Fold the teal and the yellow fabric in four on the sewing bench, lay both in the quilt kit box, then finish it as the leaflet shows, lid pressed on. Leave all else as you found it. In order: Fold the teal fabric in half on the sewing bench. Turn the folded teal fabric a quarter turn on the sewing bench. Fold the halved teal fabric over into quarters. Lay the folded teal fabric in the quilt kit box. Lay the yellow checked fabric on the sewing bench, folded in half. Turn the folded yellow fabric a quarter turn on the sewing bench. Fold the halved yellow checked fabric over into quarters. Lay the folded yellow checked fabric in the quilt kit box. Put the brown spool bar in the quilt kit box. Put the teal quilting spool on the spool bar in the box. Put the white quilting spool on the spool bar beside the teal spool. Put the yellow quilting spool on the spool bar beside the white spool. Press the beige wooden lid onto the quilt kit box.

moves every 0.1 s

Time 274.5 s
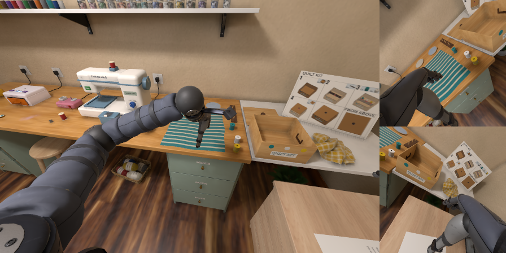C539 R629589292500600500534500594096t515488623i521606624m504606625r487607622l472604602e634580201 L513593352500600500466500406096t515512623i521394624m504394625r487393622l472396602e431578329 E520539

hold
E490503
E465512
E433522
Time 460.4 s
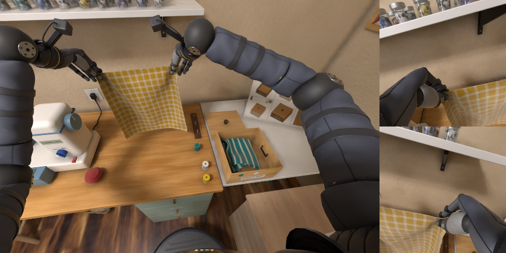C548 R485565378459589519507482598000t516543625i522553626m508550626r487547622l473549610e577552322 L419565369534590529534517407000t515457625i522447627m503449627r487453622l472451609e391586280 E492548

hold
R500500500
hold
hold
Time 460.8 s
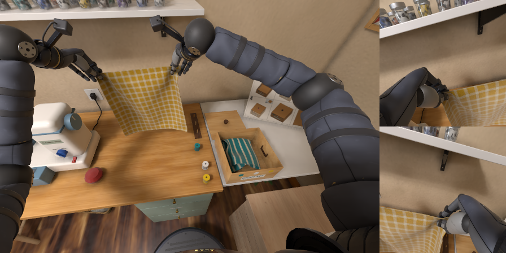C548 R485565378459589519507482598000t516543625i522553626m508550626r487547622l473549610e577552322 L419565369534589529534517407000t515457625i522447627m503449627r487453622l472451609e391586280 E492548

hold
hold
hold
hold
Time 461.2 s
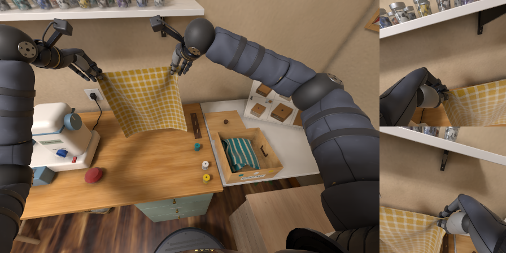C548 R485565378459589519507482598000t516543625i522553626m508550626r487547622l473549610e577552322 L419565369534589529534517407000t515457625i522447627m503449627r487453622l472451609e391586280 E492548

hold
hold
hold
hold
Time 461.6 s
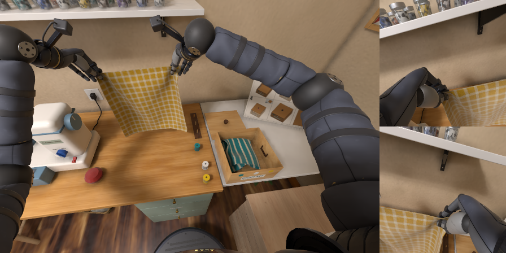C548 R485565378459589519507482598000t516543625i522553626m508550626r487547622l473549610e577552322 L419565369534590529534517407000t515457625i522447627m503449627r487453622l472451609e391586280 E492548

hold
hold
hold
hold
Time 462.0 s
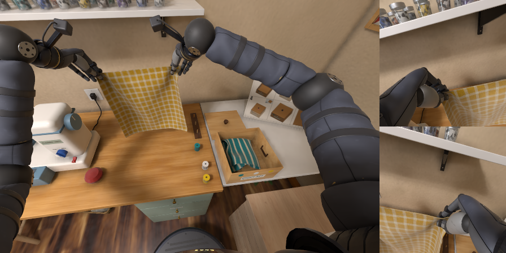C548 R485565378459589519507482598000t516543625i522553626m508550626r487547622l473549610e577552322 L419565369534590529534517407000t515457625i522447627m503449627r487453622l472451609e391586280 E492548

hold
hold
R498512506500496500500 L498510506500504500500
R496525512500493500500 L496521512500507500500
R495537518500490499500e502518499 L495531517500510501500
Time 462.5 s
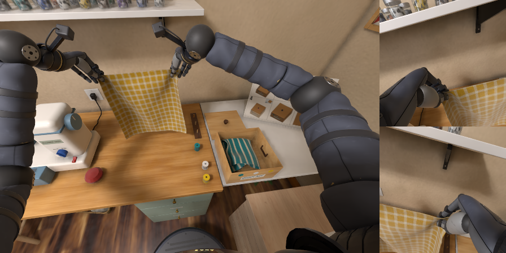C548 R484568379458589517503483598000t516543625i522553626m508550626r487547622l473549610e577555322 L418568370535590528531517406000t515457625i522447627m503449627r487453622l472451609e392587280 E492548

R495541518500489499500e501518499 L495534517500511501500
R497542506501490498500e503520498 L496536506500510502500
R499540490501492497500e508519496 L499535491501507502500e492517480
R502532473502496497500e513516494 L502530474501504503500
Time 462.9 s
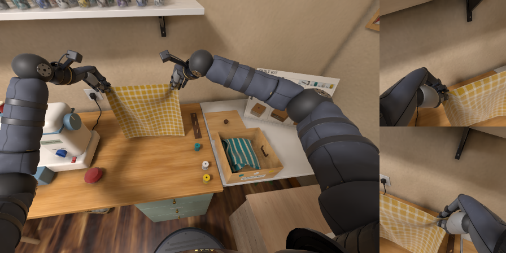C548 R482587382459591511487482598000t515543625i522553626m508550626r487547622l473549610e579562320 L417584373536590522515517403000t515457625i522447627m503449627r487453622l472451609e391593274 E492548

R504526462502499497500e515514493 L505526462501501504500
R505525459502501497500e514514493 L506525459501500504500
R505528461502501496500e509515494 L506527461500499504500
R504531464501501496500e507516494 L506530464500499504500
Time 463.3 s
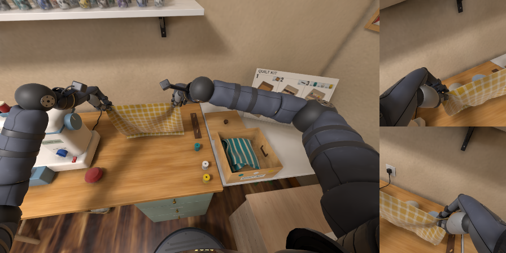C548 R484599367463592514487480597000t515543625i522553626m508550626r487547622l473549610e585569318 L419596358531592523514520403000t515457625i522447627m503449627r487453622l472451609e385601259 E492548

R504533466501501496500e506517494 L505533466500499504500
R504534467502500496500e504517494 L505534466501500503500
R504534467503500496500 L505534467502500504500
R503534468503501497500 L505535468502499504500
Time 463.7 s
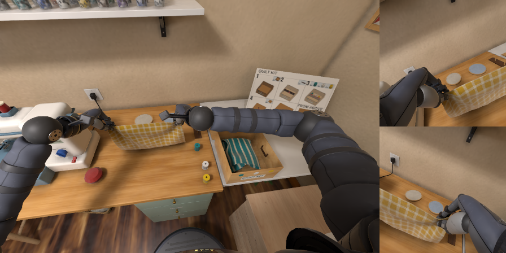C548 R487613352469593517486478596000t515543625i522553626m508550626r487547622l473549610e587577315 L421610343525593525514522404000t515457625i522447627m503449627r487453622l472451609e383607241 E492548

R503535468503501497500 L505536469501499504500
R503535468503501496500 L505536469501499504500
R504534469503501496500e496520493 L505535469502499504500
R503530473502501497500 L505531472502500504500
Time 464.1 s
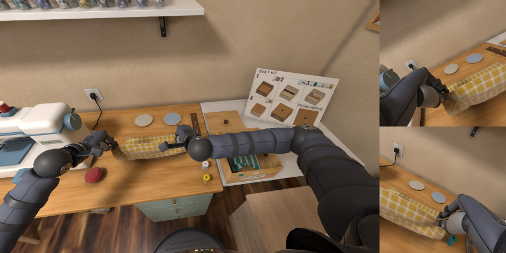C548 R488628339473594522487474596000t515543625i522553626m508550626r487547622l473549610e585587312 L423625330519594528514526404000t515457625i522447627m503449627r487453622l472451609e385610222 E492548

R503524478502500497500 L504525478501500503500
R502514488 L502514488
hold
R500500500
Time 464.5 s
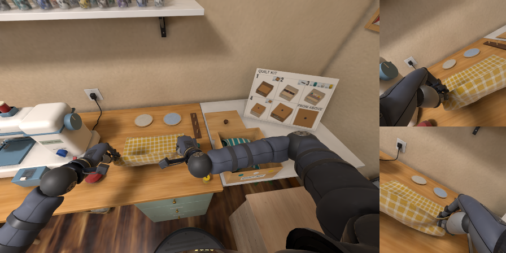C548 R489635333476594524486472595000t515543625i522553626m508550626r487547622l473549610e585591310 L424632324517594529513527405000t515457625i522447627m503449627r487453622l472451609e387611215 E492548

L500501500
hold
L500500500
hold
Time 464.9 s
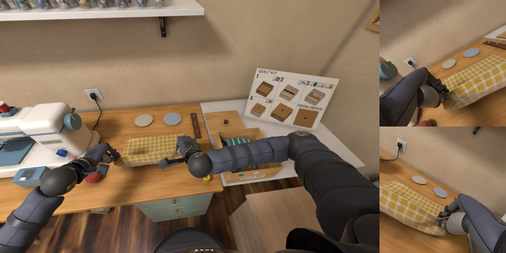C548 R489635333476594524486473595000t515543625i522553626m508550626r487547622l473549610e585591310 L424632324517594529513527405000t515457625i522447627m503449627r487453622l472451609e387611215 E492548

R500500501
hold
hold
hold
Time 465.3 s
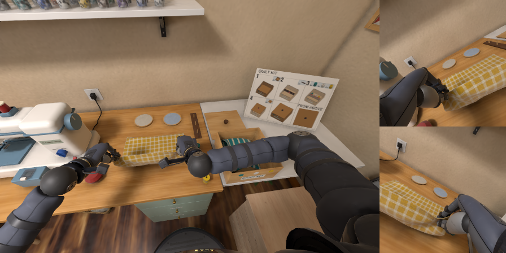C548 R489635333476594524486473595000t515543625i522553626m508550626r487547622l473549610e585591310 L424632324517594529513527405000t515457625i522447627m503449627r487453622l472451609e387611215 E492548

R499488509499500501500 L499488509500500499500
R498475518498500503500e504483507 L497476518499500497500
R497467525497499503500e505477509 L496468525498501496500
R497465527497499504500e505476509 L496465527497501496500
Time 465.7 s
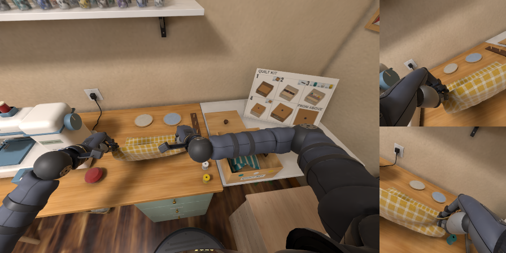C548 R488626340473594521487475596000t515543625i522553626m508550626r487547622l473549610e586585312 L423624330520594527514525404000t515457625i522447627m503449627r487453622l472451609e384610224 E492548

R497463528497499504500 L495463528498501495500
R497462529497499504500 L495463528498501495500
R497463530497499503500 L495464530498501496500
R497465532497499503500 L496466532499501497500
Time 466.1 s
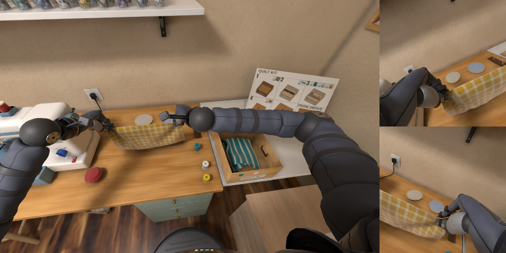C548 R486610352467593516487479597000t515543625i522553626m508550626r487547622l473549610e587576316 L421608342527593524514521403000t515457625i522447627m503449627r487453622l472451609e382605241 E492548

R496467533498499503500e496478507 L496468533500501497500
R496469534499499503500e494479507 L495469534500501497500
R496469534 L494469534500500497500
R496470532499500502500 L495471532500500498500
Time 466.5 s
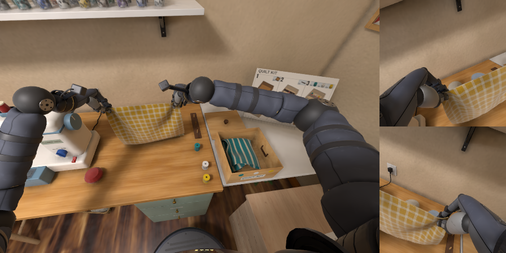C548 R485597366464592513486481597000t515543625i522553626m508550626r487547622l473549610e585567318 L419595357531592523514519403000t515457625i522447627m503449627r487453622l472451609e384600258 E492548

R497475526499500502500 L497475526500500498500
R498480520499500502500 L497480520
R498483516 L498483516500500499500
R498484514500500501500 L498484514499500499500
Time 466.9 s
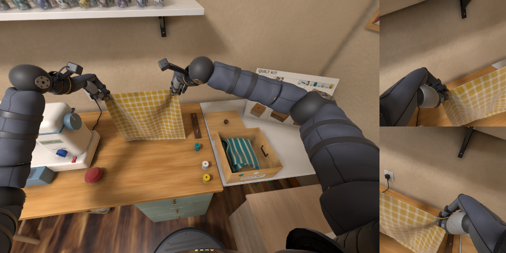C548 R483588376462592512486482597000t516543625i522553626m508550626r487547622l473549610e581563320 L418586366533592522514518403000t515457625i522447627m503449627r487453622l472451609e387594269 E492548

R498486513500500501500 L498485514499500499500
R499486512499500501500 L498486513
R500491508 L499491507
hold
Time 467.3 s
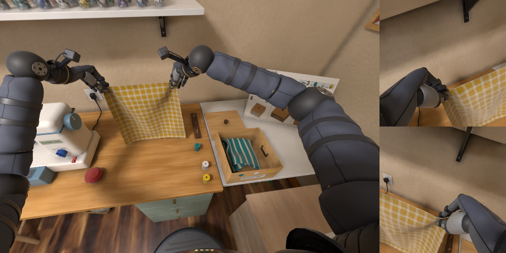C548 R483582380461591511486483598000t516543625i522553626m508550626r487547622l473549610e579560321 L417581371534592521514517402000t515457625i522447627m503449627r487453622l472451609e389590275 E492548

hold
hold
L500500500
hold
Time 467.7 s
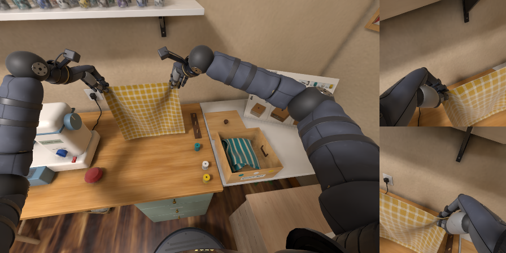C548 R483582380461591511486483598000t516543625i522553626m508550626r487547622l473549610e579561321 L417581371534592521514517403000t515457625i522447627m503449627r487453622l472451609e389590275 E492548

hold
hold
hold
hold
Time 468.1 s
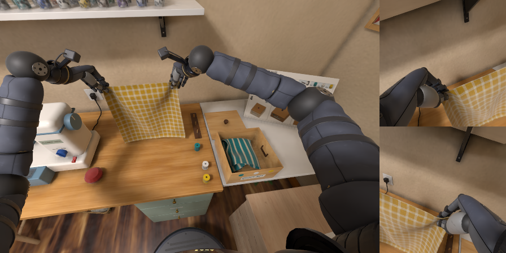C548 R483582380461591511487483598000t516543625i522553626m508550626r487547622l473549610e579561321 L417581371534592521514517403000t515457625i522447627m503449627r487453622l472451609e389590275 E492548

hold
hold
hold
hold
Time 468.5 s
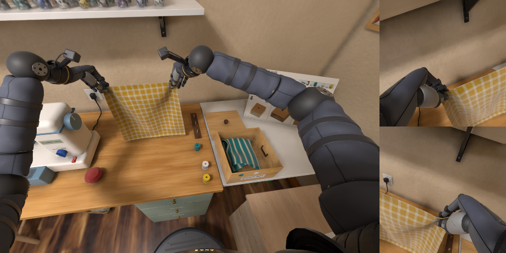C548 R483582380461591511487483598000t516543625i522553626m508550626r487547622l473549610e579561321 L417581371534592521514517403000t515457625i522447627m503449627r487453622l472451609e389590275 E492548

hold
hold
hold
hold
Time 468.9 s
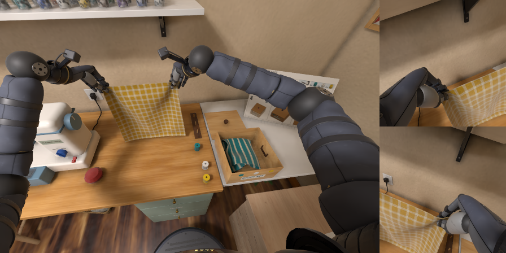C548 R483582380461591511487483598000t516543625i522553626m508550626r487547622l473549610e579561321 L417581371534592521514517403000t515457625i522447627m503449627r487453622l472451609e389590275 E492548

hold
hold
hold
R501505489e506501498 L501505489
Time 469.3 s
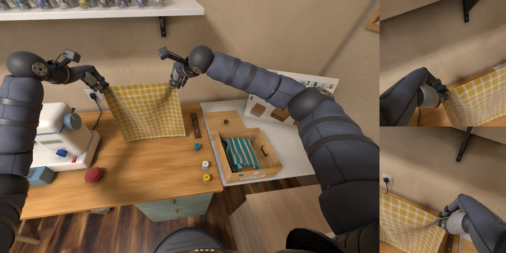C548 R483582380461591511487483598000t516543625i522553626m508550626r487547622l473549610e579561321 L417581371534592521514517403000t515457625i522447627m503449627r487453622l472451609e389590275 E492548

R503511477e511505496 L503511477
R505515469e516508494 L504515469
R504515467e515508494 L505514467
R505515467 L505515467
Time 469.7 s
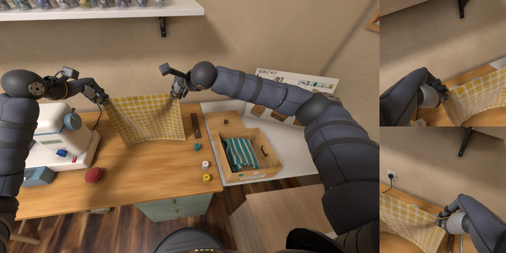C548 R484589368461591511487482598000t516543625i522553626m508550626r487547622l473549610e584563319 L419587358534591522514518403000t515457625i522447627m503449627r487453622l472451609e385596265 E492548

R505514467501500499500 L504514467
R504514466 L505515466500500501500
R504515466501500499500 L505515466
R504520466501500498500 L505519466501500502500e494511464
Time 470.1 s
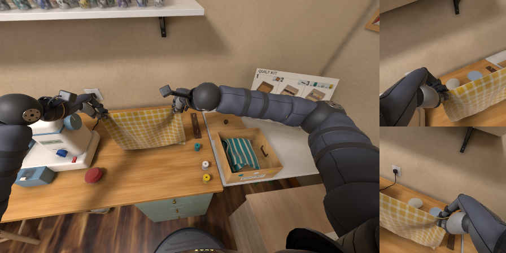C548 R486595353462591513487481597000t516543625i522553626m508550626r487547622l473549610e588568317 L421594344533592523514519403000t515457625i522447627m503449627r487453622l472451609e381600251 E492548

R504524465502500497500e504511496 L505523466501500503500e496512460
R504527465502500497500e502513496 L505527465501500503500e497511457
R504530466502501497500e500517496 L505529466502500503500
R504532467503501497500e497520496 L505532467502500504500
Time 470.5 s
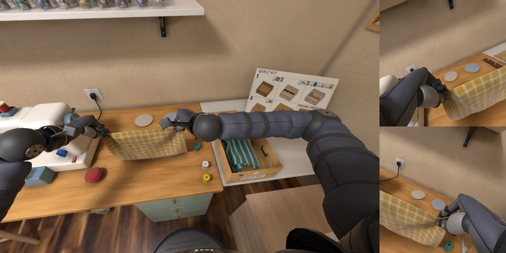C548 R488607339466592517487478597000t515543625i522553626m508550626r487547622l473549610e589574315 L423605329528592526514522404000t515457625i522447627m503449627r487453622l472451609e380605233 E492548

R504533468503500496500 L505533468501499504500
R504534469503501496500 L505534469501499504500
R503535470503501496500 L506535471502499504500
R503535470503501496500e490524493 L505536471502499505500
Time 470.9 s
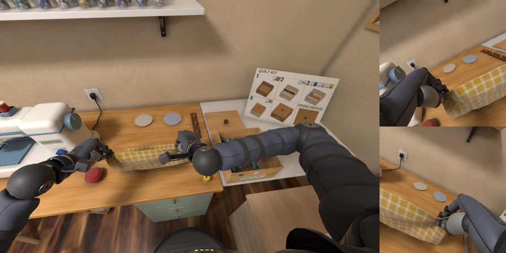C548 R490622326471593521487474596000t515543625i522553626m508550626r487547622l473549610e587584313 L425620317522593529514526404000t515457625i522447627m503449627r487453622l472451609e384608213 E492548

R503534471503501496500e490523493 L505535471502499505500
R503531474503501497500e490522493 L504531473501499504500
R503527479502501497500e492519493 L503526478501500503500
R502515488 L502515488501500502500
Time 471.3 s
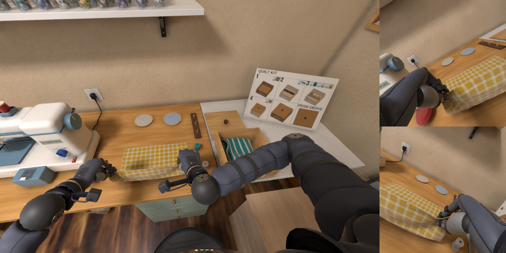C548 R492634316475594525487471595000t515543625i522553626m508550626r487547622l473549610e583593310 L426632306517594531513529405000t515457625i522447627m503449627r487453622l472451609e392610196 E492548

R500505496
hold
hold
hold
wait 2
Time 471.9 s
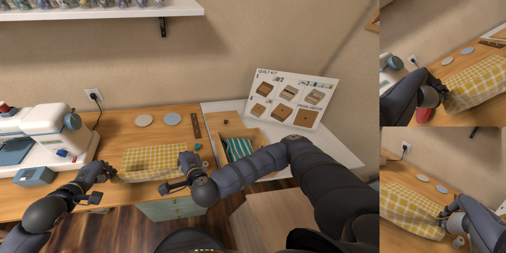C548 R492635316475594525487471595000t515543625i522553626m508550626r487547622l473549610e582594309 L426633306516594531513529405000t515457625i522447627m503449627r487453622l472451609e394610194 E492548

hold
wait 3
R500500502 L500501502499500500500
R500502513496500498500 L499504515495500500500
R499505525491500496500 L498507530491500501500
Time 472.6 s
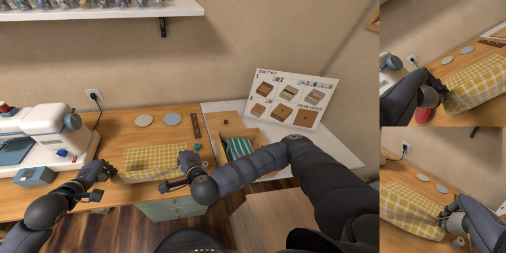C548 R491635318476594523487473595000t515543625i522553626m508550626r487547622l473549609e583594310 L426633309516595528513526404000t515457625i522447627m503449627r487453622l472451609e392611199 E492548

R499508536487500494500e503482509 L497509543487500502500
R499509542486501493500e499480511 L497511549484500503500
R498509542485501493500e495482511 L497512550483499503500
R498512540485500494500e490485510 L497514549483499502500
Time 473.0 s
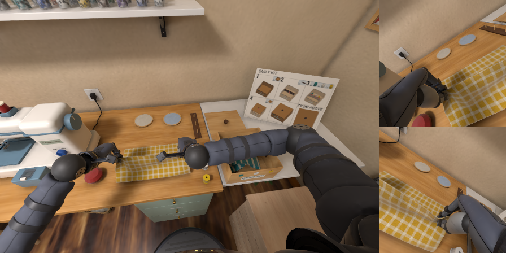C548 R491639333486599504486494599000t516543625i522553626m508550626r487547622l473549610e582586313 L425639327513599507514505401000t515457625i522446627m503448627r487453622l472451609e390616228 E492548

R498518540485500493500 L498519546484500503500
R496523540485500493500 L497524544485501504500
R495530537486499493500 L497531540485501504500
R495534534487499493500 L496534535486501504500
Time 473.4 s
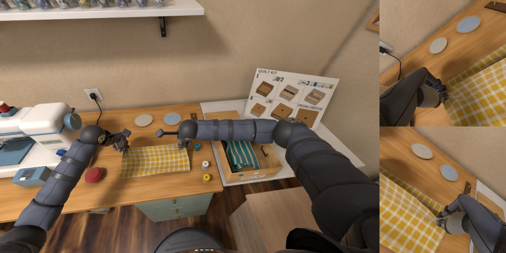C548 R490648349496598482486517597000t516543625i522553627m508550626r487547622l473549610e574584317 L423649344508598483513482403000t515457624i522446627m503448627r487453622l472451609e398615254 E492548

R497533528489499493500 L497532529488501504500
R498526522492500494500 L497526522491501503500
R499515512496500497500 L498515512495500502500
hold
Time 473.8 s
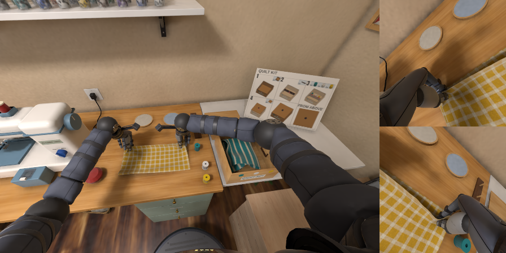C548 R489659357504595469487531594000t516543625i522553627m508550626r487547622l473549610e563586317 L422660353504595468513468406000t515457624i522446627m503448627r487453622l472451609e405613267 E492548

hold
hold
hold
hold
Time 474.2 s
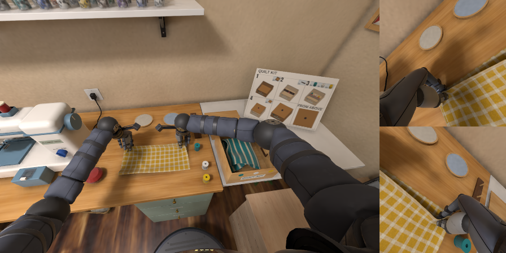C548 R489659358504595470487531594000t516543625i522553627m508550626r487547622l473549610e563586318 L422660353504595469513469406000t515457624i522446627m503448627r487453622l472451609e405613268 E492548

R500501501
hold
hold
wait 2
Rt503530484i497480491m497490494r500501500l499502500 Lt504471484i497522490m501509494r500498500l500498500
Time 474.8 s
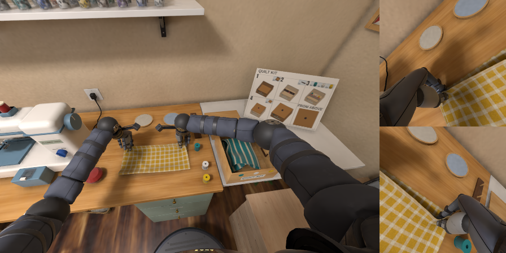C548 R489660358504595470487531594000t516543625i522553627m508550626r487547622l473549610e563586318 L422660353504595469513469406000t515457624i522446627m503448627r487453622l472451609e405613268 E492548

Rt501513493i498492496m496500498r500508500l499507500 Lt502487493i498509496m501500497r500493500l499492501
Rt500493499i499507499m497510499r499515500l498515500 Lt501508499i499494499m501489500r499481502l499486501
Rt499485500i499511499m498513499r500516500l500517500 Lt500515501i499489499m501486500r500487500l500486500
Rt500483501i499512499m499514500l501511500 Lt501517502i499487499m501488500r501493499
